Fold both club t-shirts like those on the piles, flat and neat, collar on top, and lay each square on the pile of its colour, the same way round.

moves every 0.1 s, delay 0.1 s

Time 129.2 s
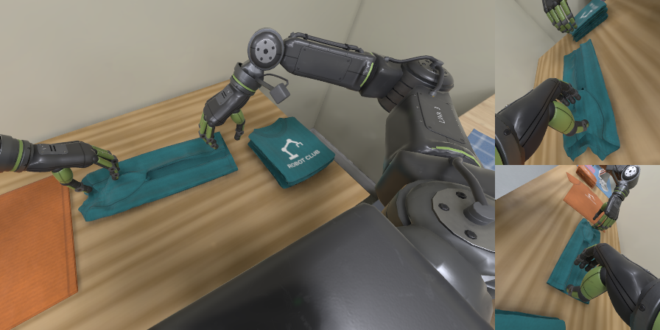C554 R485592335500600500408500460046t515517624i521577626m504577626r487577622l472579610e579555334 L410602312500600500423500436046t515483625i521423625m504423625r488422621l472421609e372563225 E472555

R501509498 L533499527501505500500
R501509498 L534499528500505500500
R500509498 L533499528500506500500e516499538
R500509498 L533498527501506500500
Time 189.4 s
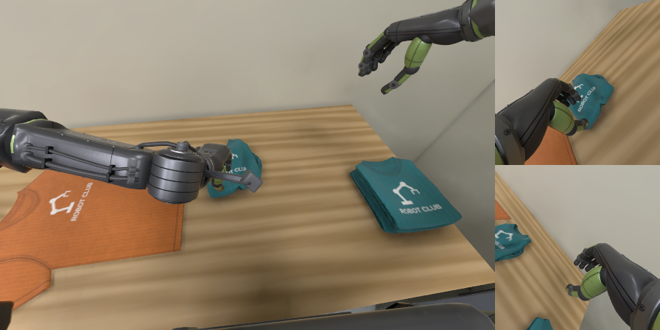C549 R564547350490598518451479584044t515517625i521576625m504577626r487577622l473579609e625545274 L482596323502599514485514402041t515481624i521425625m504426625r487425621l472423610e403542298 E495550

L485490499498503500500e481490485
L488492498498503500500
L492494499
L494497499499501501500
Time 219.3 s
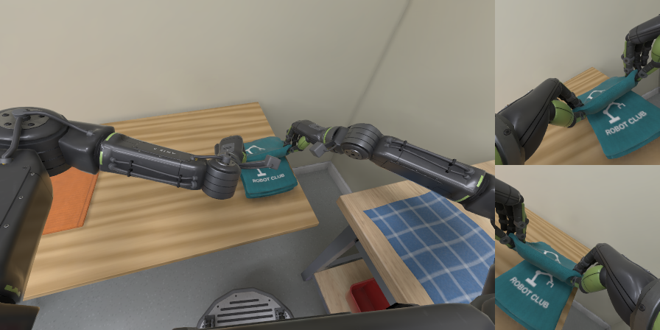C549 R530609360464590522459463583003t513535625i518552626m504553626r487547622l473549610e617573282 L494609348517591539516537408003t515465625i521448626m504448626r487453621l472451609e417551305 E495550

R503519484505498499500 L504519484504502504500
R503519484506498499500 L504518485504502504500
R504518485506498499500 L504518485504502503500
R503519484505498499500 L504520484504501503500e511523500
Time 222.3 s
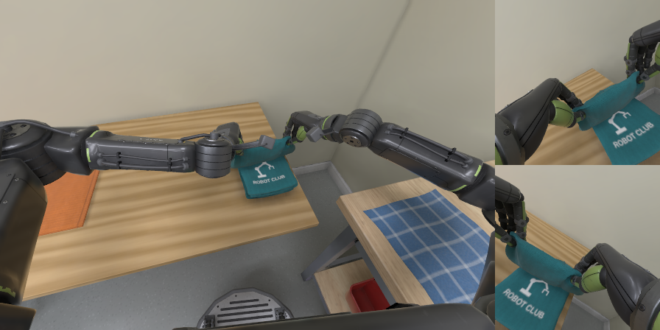C549 R528600364465592518464469588002t513536625i518554626m504554626r487547622l473549610e615572286 L492599354521592533516530406003t515465625i521448626m504448626r487453621l472451609e410554302 E495550

R489469518496505501500e483490523 L487469520496499498500
R487469517496506500500e481487524 L485469519497500498500
R485469516496506500500e479486524 L483470518497500498500
R483471515496505500500 L480472519496499498500
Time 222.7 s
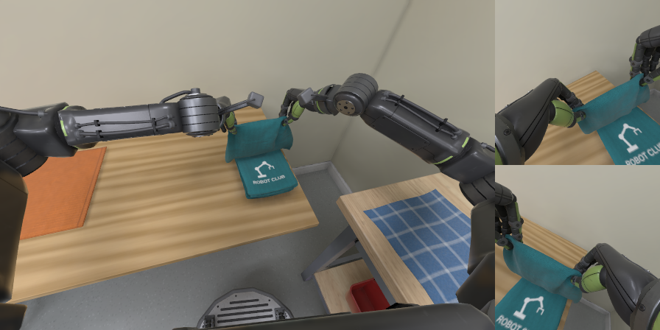C549 R524588372465593514470475592002t513536625i518554626m504554626r487547622l473549610e607567296 L487587363524593528519524405003t515465625i521448626m504448626r487453621l472451609e407548300 E495550

R482473515496505500500 L480475519496500498500
R481477515497506500500 L479480519497501499500
R480482513498506500500 L478485519498502499500
R479487510499507500500 L478489517499504499500e491497494
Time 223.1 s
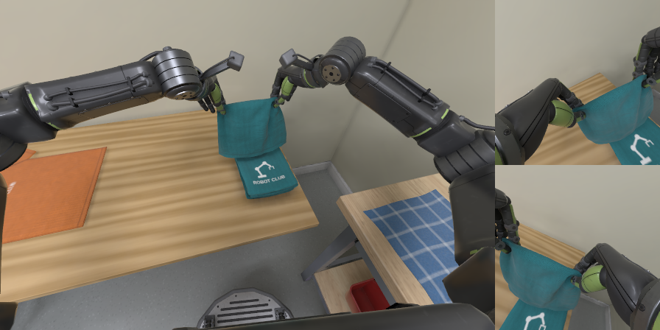C549 R516577379466593511478481596002t513536625i518554626m504554626r487547622l473549610e597562306 L478576371526594523519518404003t515465625i521448626m504448626r487453621l472451609e404543298 E495550

R478490508500507500500 L478492514500505499500e490497493
R481493506500506500500 L481495511501505500500
R484495504500504500500 L485497509501504500500
R489497502500503500500 L491498505500503500500
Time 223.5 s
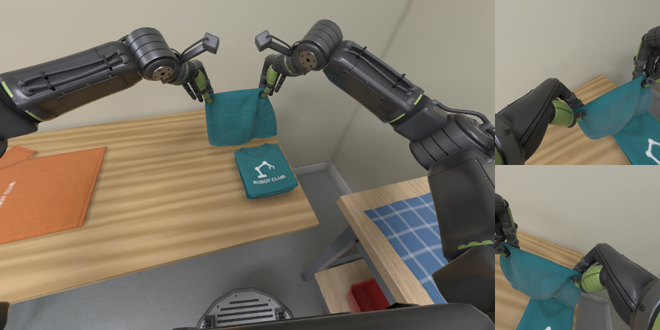C549 R508573383467594512487483598002t512536625i518554626m504554626r487547622l473549610e588559312 L470573378529594520513517402003t515465625i521448626m504448626r487453621l472451609e400541295 E495550

R494498500 L494498503
R498499499501501500500
hold
hold
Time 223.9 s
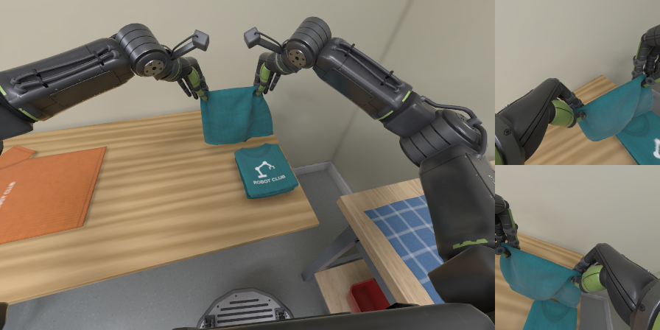C549 R505573384468594513490482598002t512536625i518554626m504554626r487547622l473549610e584558313 L467573380529594519510517402003t515465625i521448626m504448626r487453621l472451609e399542294 E495550

hold
hold
hold
R501499499 L501499499
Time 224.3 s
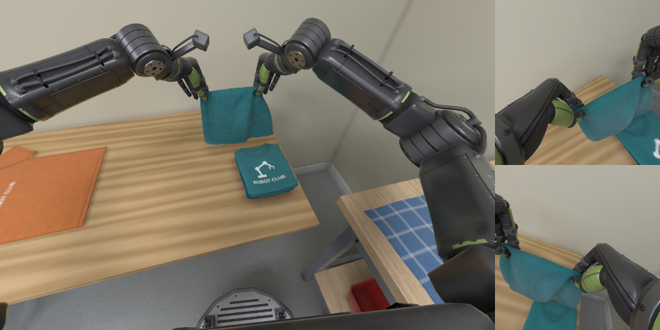C549 R504573384468594514490482598002t512536625i518554626m504554626r487547622l473549610e584558313 L467573380529594520510517402003t515465625i521448626m504448626r487453621l472451609e399542294 E495550

hold
hold
hold
hold
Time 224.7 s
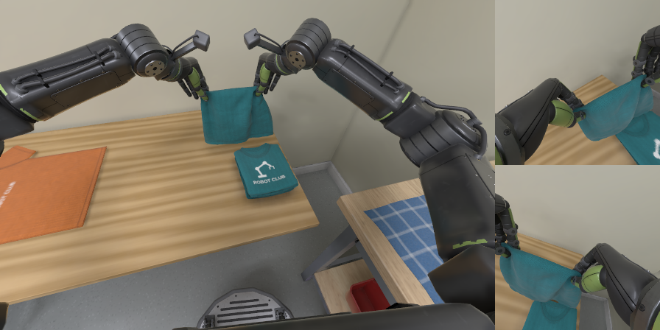C549 R505573384468594514490482598002t512536625i518554626m504554626r487547622l473549610e584558313 L467573380529594520510517402003t515465625i521448626m504448626r487453621l472451609e399542295 E495550

hold
hold
B505505502
B513515505
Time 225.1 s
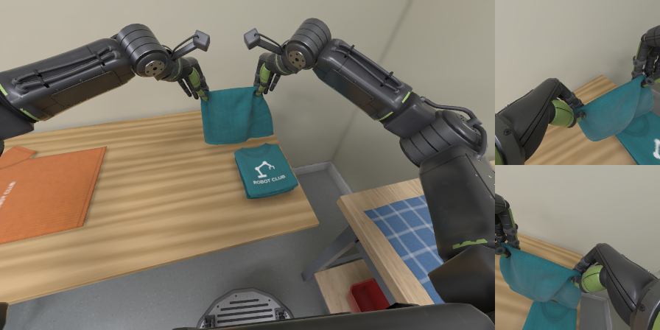C549 R505573384468594514490482598002t512536625i518554626m504554626r487547622l473549610e584558313 L467573380529594520510517402003t515465625i521448626m504448626r487453621l472451609e399542295 E495550

R498500501499500500500 B522526509
R493501502 B530534512
B535541515
L498500500 B539545517
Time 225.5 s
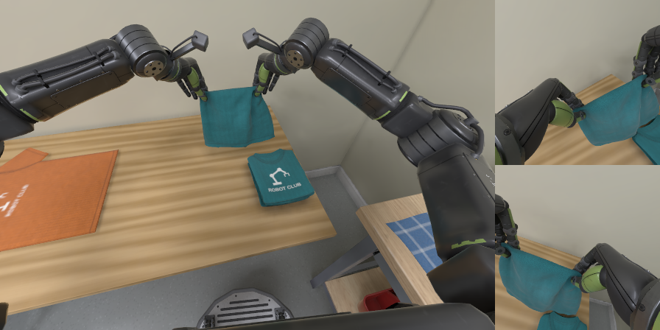C549 R504573385467594513490483598002t512536625i518554626m504554626r487547622l473549610e585559312 L466573381529594520510517402003t515465625i521448626m504448626r487453621l472451609e401542294 E495550

B540547517
B539546516
B536542515
B531535513
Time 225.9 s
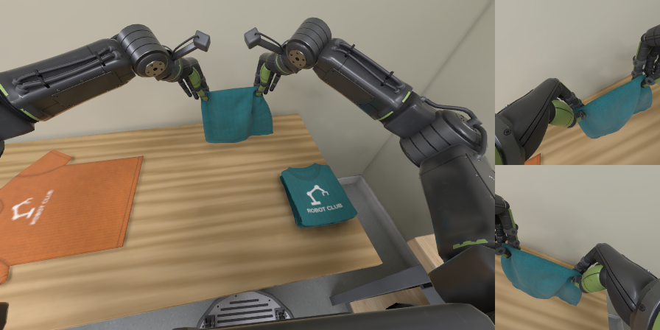C549 R505573384468594513490483598002t512536625i518554626m504554626r487547622l473549610e588558310 L467573380529594519510517402003t515465625i521448626m504448626r487453621l472451609e402542293 E495550

B524527510
B515517506
B506507503
hold
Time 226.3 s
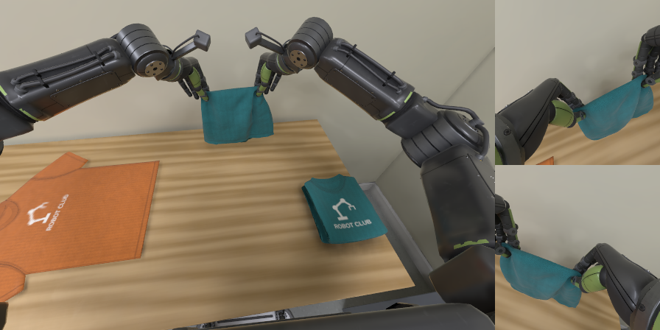C550 R506573383468594513490483598002t513536625i518554626m504554626r487547622l473549610e587558311 L468573379530594519510517402003t515465625i521448626m504448626r487453621l472451609e401542293 E495550

hold
hold
hold
hold
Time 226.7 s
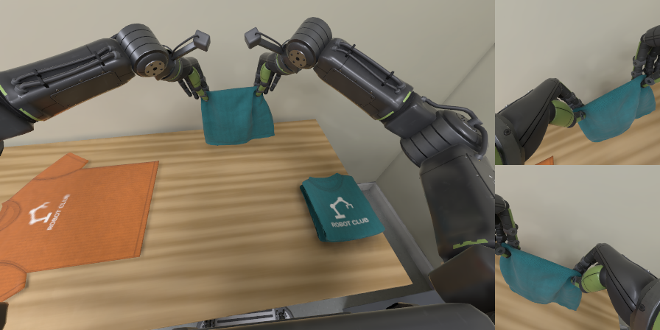C549 R505572384467594513490483598002t513536625i518554626m504554626r487547622l473549610e584558314 L467572380529594520510518402003t515465625i521448626m504448626r487453621l472451609e398542295 E495550

hold
hold
hold
hold
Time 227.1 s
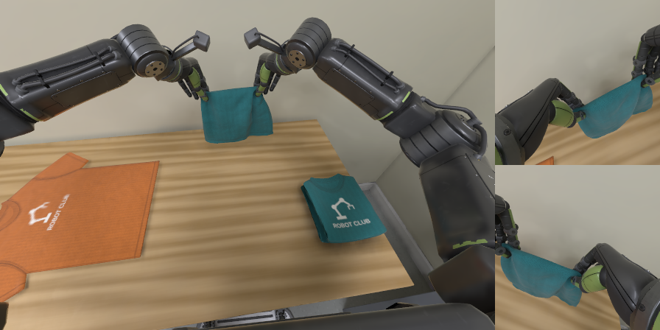C549 R505573384468594513490483598002t513536625i518554626m504554626r487547622l473549610e584558313 L467573380529594519510517402003t515465625i521448626m504448626r487453621l472451609e399542294 E495550

R500499499 L500499499
hold
hold
hold
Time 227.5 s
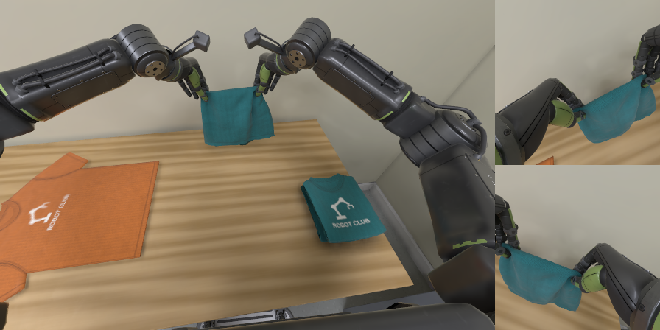C549 R505573384467594513490483598002t513536625i518554626m504554626r487547622l473549610e584558313 L467573380529594520510517402003t515465625i521448626m504448626r487453621l472451609e399542295 E495550

hold
hold
hold
hold
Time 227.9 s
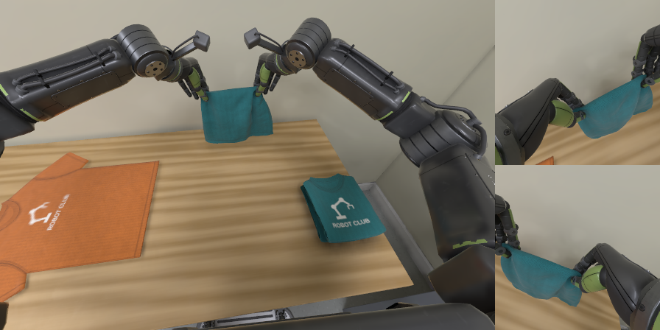C549 R505573384467594513490483598002t513536625i518554626m504554626r487547622l473549610e584558313 L467573380529594520510517402003t515465625i521448626m504448626r487453621l472451609e399542295 E495550

hold
hold
hold
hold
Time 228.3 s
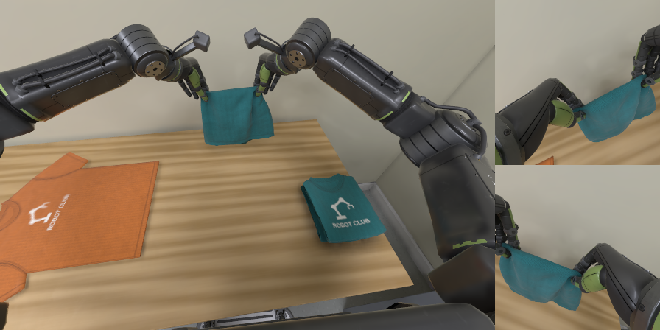C549 R505573384467594513490483598002t513536625i518554626m504554626r487547622l473549610e584558313 L467573380529594520510517402003t515465625i521448626m504448626r487453621l472451609e399542295 E495550

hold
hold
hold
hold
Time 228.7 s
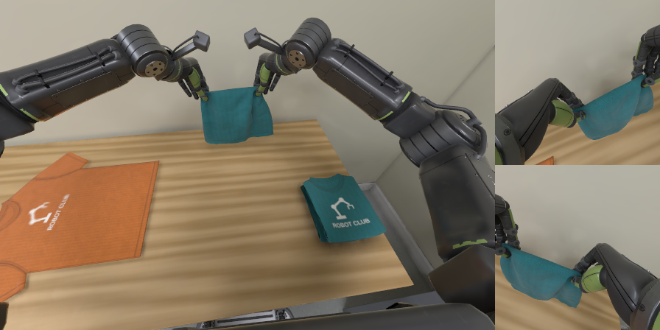C549 R505573384467594513490483598002t513536625i518554626m504554626r487547622l473549610e584558313 L467573380529594520510517402003t515465625i521448626m504448626r487453621l472451609e399542295 E495550

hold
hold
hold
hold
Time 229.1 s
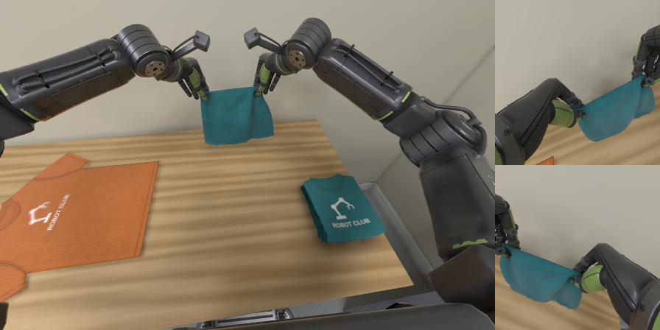C549 R505573384467594513490483598002t513536625i518554626m504554626r487547622l473549610e584558313 L467573380529594520510517402003t515465625i521448626m504448626r487453621l472451609e399542295 E495550

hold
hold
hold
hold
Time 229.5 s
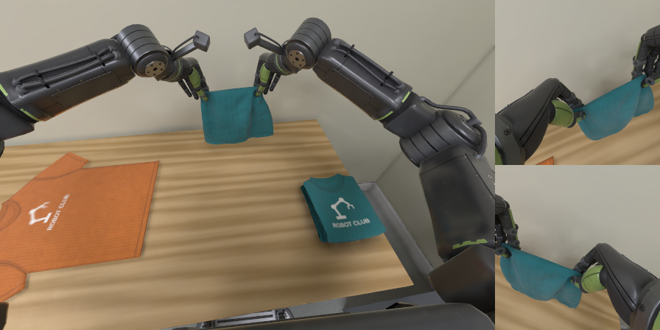C549 R505573384467594513490483598002t513536625i518554626m504554626r487547622l473549610e584558313 L467573380529594520510517402003t515465625i521448626m504448626r487453621l472451609e399542295 E495550

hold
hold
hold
R500499502 L500499502
R499499506 L499499506
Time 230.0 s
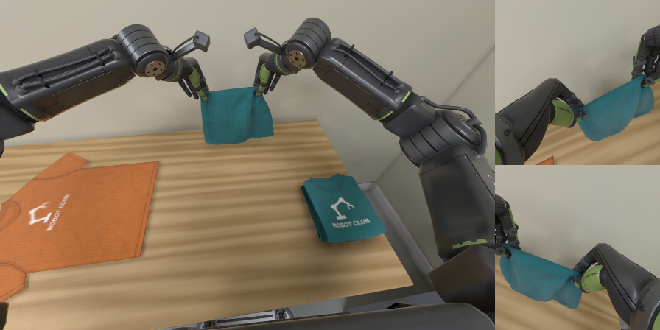C549 R505573384467594513490483598002t513536625i518554626m504554626r487547622l473549610e584558313 L467573380529594520510517402003t515465625i521448626m504448626r487453621l472451609e399542295 E495550

R498499512 L499500512
R498500518501500500500 L498500518501500500500
R498501523502500500500 L497502523502500500500
R497503527 L496504527
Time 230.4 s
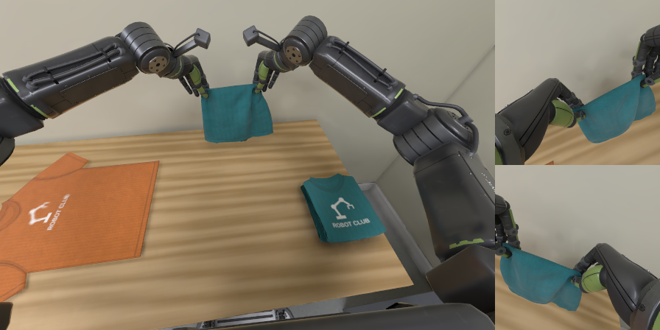C549 R504573389467594513490482598002t513536625i518554626m504554626r487547622l473549610e581558314 L466573386529594520510518402003t515465625i521448626m504448626r487453621l472451609e402543297 E495550

R496506529502500500500 L496507529502500500500
R495508528 L496508528
R496511524503501500500 L496511524502500500500
R497512520503501501500 L496513520503500500500
